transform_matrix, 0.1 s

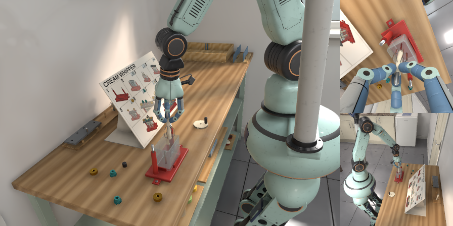R 331 202 997, 12 0 -99, -49 87 -6, 7, tips 0 -8 146, 11 7 146, -11 6 146. Base. Camera 5 855 1421, 38 -79 -49, -91 -40 -7
matrix: -0.862 -0.492 0.122 0.331 -0.497 0.868 -0.004 0.202 -0.104 -0.064 -0.993 0.997; gripper: 0.007; thumb: 0.000 -0.008 0.146; index: 0.011 0.007 0.146; middle: -0.011 0.006 0.146
base: 0.000 0.000 0.000

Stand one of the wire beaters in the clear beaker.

matrix: -0.862 -0.492 0.124 0.331 -0.497 0.868 -0.006 0.202 -0.105 -0.067 -0.992 0.981; gripper: 0.000; thumb: 0.000 0.000 0.142; index: 0.001 0.001 0.140; middle: 0.001 -0.001 0.139
